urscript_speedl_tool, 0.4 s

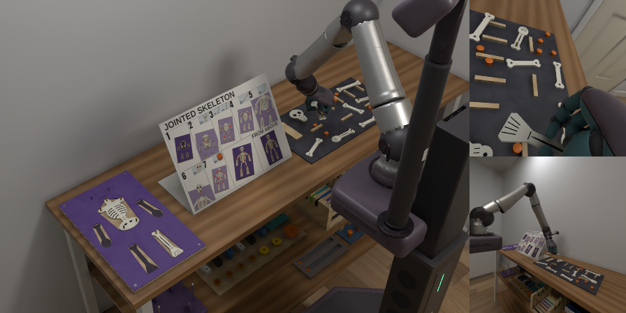R 291 1273 1672, -8 99 15, 98 5 21, 3, tips 18 33 107, 18 58 108, 7 45 63, -10 42 56, -22 42 51. Base. Camera 1364, 0 66 75, 100 0 0

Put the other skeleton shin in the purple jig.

speedl(in_tool([-0.142, -0.079, -0.020, 0.11, -0.02, -0.72]), a=5)
rq_move(255)
set_thumb([0.000, 0.000, 0.000])
set_index([0.000, 0.000, 0.000])
set_middle([0.000, 0.000, 0.000])
set_ring([0.000, 0.000, 0.000])
set_little([0.000, 0.000, 0.000])
set_base([0.000, 0.000, 0.000])
